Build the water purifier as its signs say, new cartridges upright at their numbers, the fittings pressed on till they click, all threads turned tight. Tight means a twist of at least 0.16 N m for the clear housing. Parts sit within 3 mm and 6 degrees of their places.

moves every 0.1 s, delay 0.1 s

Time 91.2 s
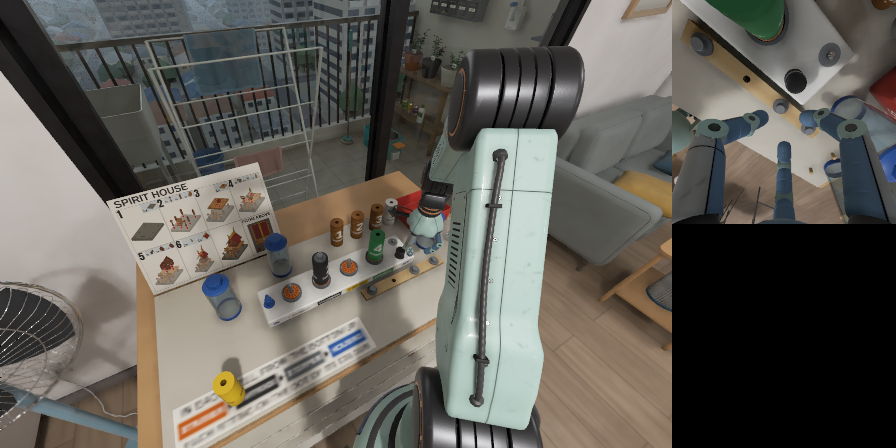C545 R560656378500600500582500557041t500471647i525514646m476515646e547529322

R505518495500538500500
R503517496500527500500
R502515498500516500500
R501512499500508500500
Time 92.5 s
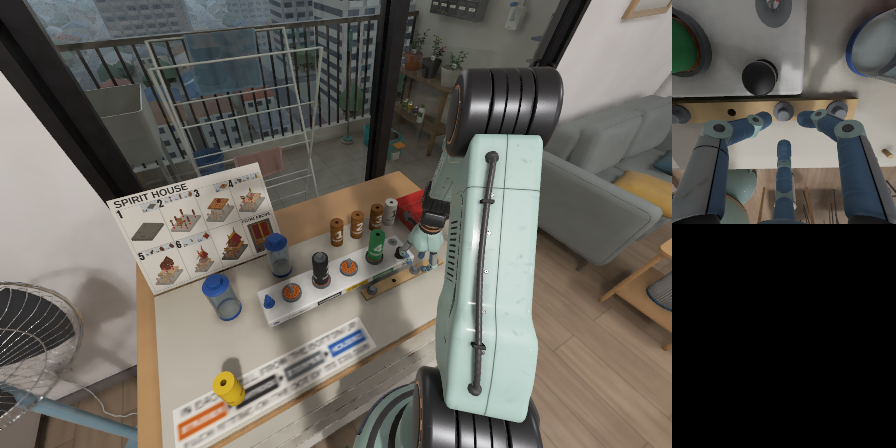C545 R562668376500600499600500495033t500476647i522512646m478513646e549534328

Rt500503499i498499499m502499499
R500502500t500507498i493496497m507495497
R500509499t500497501i502501501m498501501
R500516499i503502502m497501502
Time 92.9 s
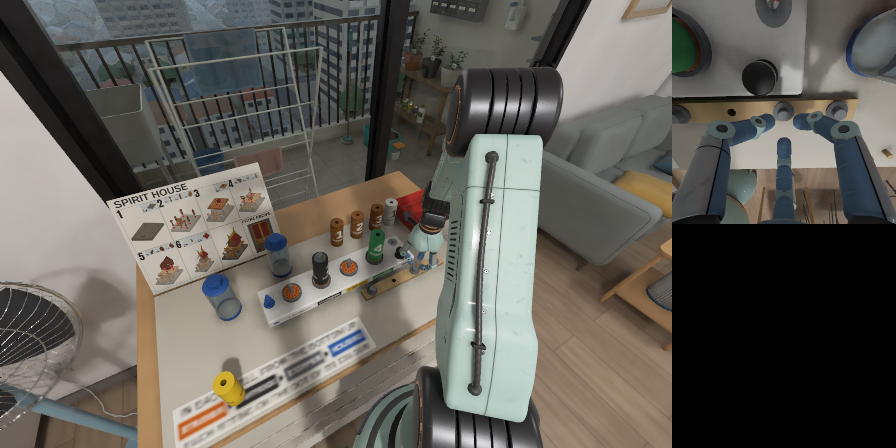C545 R562669376500600500600500495022t500481645i516509644m483510644e549535329

R500517500
R500514500
R500508500
hold
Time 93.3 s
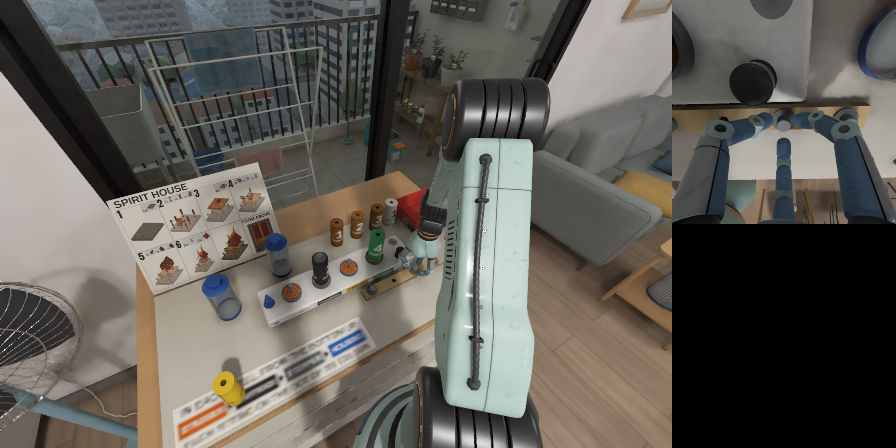C545 R562675376500600499600500495030t500477646i520512647m480511646e550539332

hold
hold
Rt500504500i496497500m504498500
hold
Rt500504500i496497500m504498500
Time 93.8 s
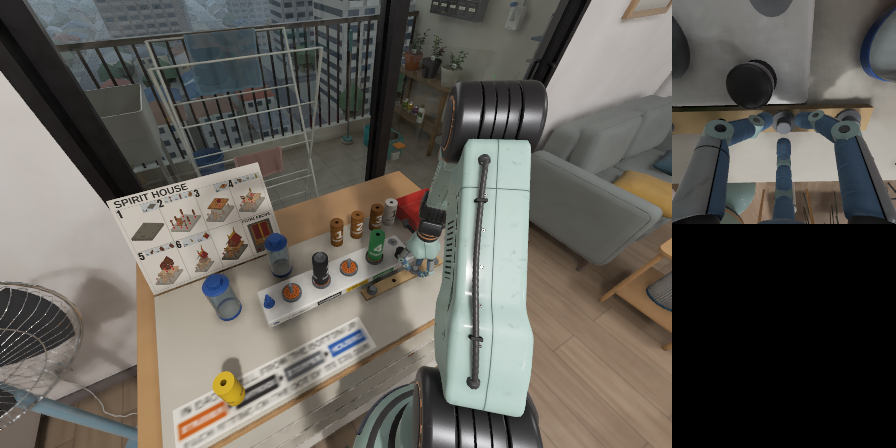C545 R562676376500600499600500496027t500479646i519511647m481511647e550539332

Rt500504500i495497500m504498500
Rt500504500i495498500m504498500
Rt500504500i495498500m504498500
Ri499500500m505497500
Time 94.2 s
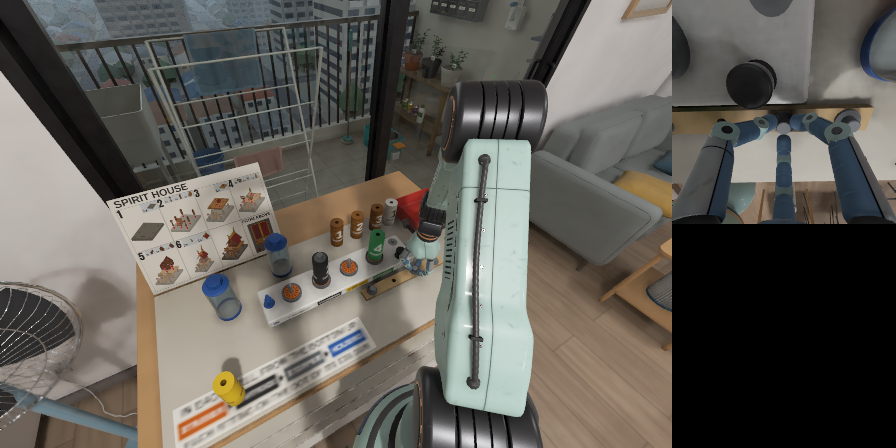C545 R562676376500600499600500496017t500483647i514508647m486508647e550539332

Rt500499500m505497500
Rt500503498i495496497m504498497
Rt500508497i489493495m508496495
Rt500509496i488493494m508496495
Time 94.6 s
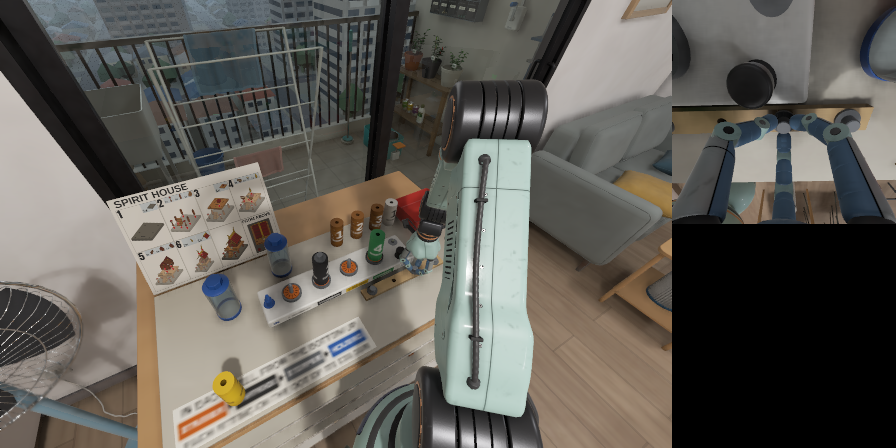C545 R562676376500600499600500496014t500483647i513507647m488507647e550539332

hold
Rm508495495
hold
R500493500
